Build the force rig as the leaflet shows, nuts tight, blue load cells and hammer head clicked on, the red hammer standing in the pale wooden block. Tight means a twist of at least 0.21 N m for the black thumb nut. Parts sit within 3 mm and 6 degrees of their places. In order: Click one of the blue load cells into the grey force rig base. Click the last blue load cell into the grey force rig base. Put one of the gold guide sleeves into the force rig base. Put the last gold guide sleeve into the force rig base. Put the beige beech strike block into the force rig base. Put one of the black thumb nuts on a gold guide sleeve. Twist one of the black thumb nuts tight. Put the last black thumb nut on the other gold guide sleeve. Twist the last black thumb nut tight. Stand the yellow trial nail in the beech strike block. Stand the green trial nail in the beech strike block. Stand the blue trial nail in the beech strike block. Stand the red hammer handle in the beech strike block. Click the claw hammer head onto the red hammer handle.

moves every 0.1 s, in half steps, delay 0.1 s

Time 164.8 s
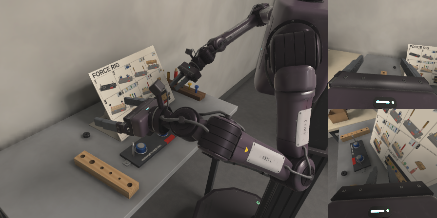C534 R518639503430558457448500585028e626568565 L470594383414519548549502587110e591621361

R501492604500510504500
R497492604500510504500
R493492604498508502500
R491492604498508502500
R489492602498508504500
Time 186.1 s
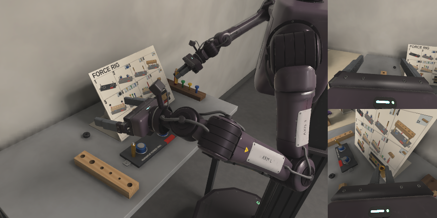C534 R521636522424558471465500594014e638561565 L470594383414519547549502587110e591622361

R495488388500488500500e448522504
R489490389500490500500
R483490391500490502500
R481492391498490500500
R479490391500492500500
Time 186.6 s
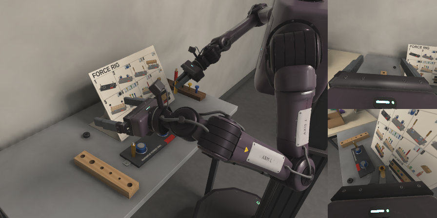C534 R518633489427558463455500589014e624568565 L470594383414519547549502587110e591621361

R477492393500492500500
R479498395500492500500e409538470
R480510405500494502500e416536464
R489532437500496502500e447536470
R497552474
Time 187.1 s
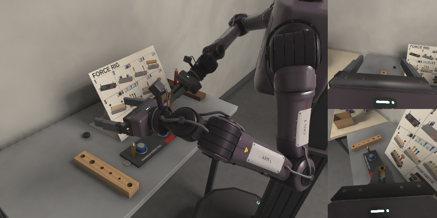C534 R512633463429557459449500586014e600579558 L470594383414519547549502587110e591621361

R502540494
R504516502
hold
hold
hold
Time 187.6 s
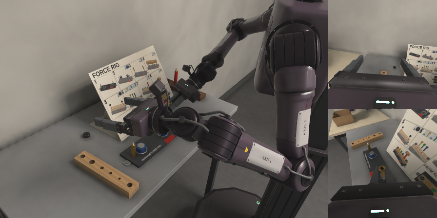C534 R512641459430557458449500586014e598584555 L470594383414519548549502587110e591622361

hold
hold
R504498502
hold
R502500502
hold
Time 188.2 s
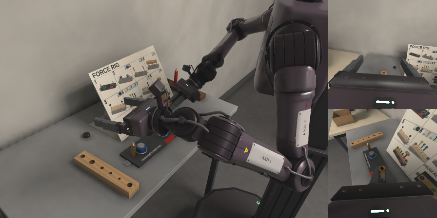C534 R512641459430557458449500586014e598584555 L470594383414519548549502587110e591622361

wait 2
R504500500
R504504502
R504506502
R502508500
R502510500
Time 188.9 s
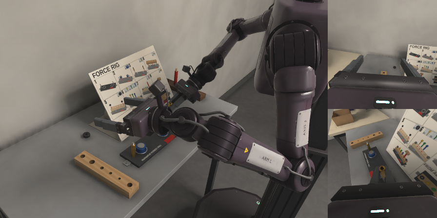C534 R512642460430557458449500586014e598584555 L470594383414519548549502587110e591622361

R502510500500500500500
R502508500
R502508500
R504510502
R504510502
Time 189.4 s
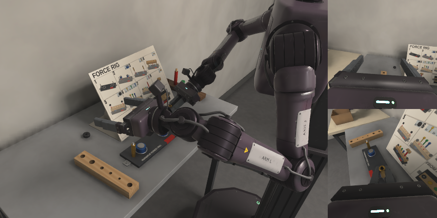C534 R512645460430558458449500586014e598586554 L470594383414519547549502587110e591622361

R502510500
R502510500
R502510500
R502510500
R502510500
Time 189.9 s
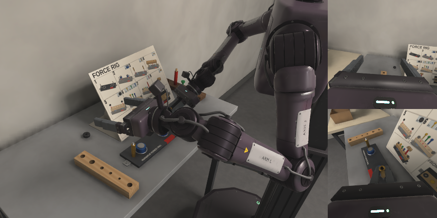C534 R512648460430558458449500586014e598587554 L470594383414519547549502587110e591622361

R502510502
R502510502
R502510500
R502510500
R502508500
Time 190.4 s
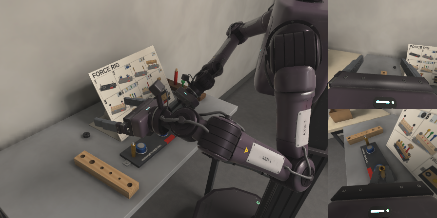C534 R512651460430558458449500586014e598588553 L470594382414519547549502587110e591622361

R502508500
R502510500
R502510502
R502510502
R502510500
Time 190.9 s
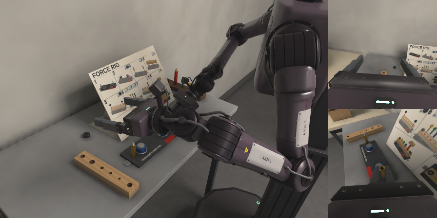C534 R512655460430558458449500586014e598590552 L470594383414519548549502587110e591622361

R502510500
R502510502
R502510502
R502510500
R502510500
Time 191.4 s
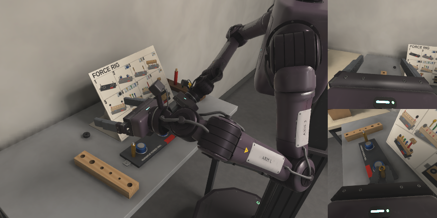C534 R512658460430558458449500586014e598591551 L470594382414519547549502587110e591622361

R502508500
R502508500
R502508502
hold
R502502502
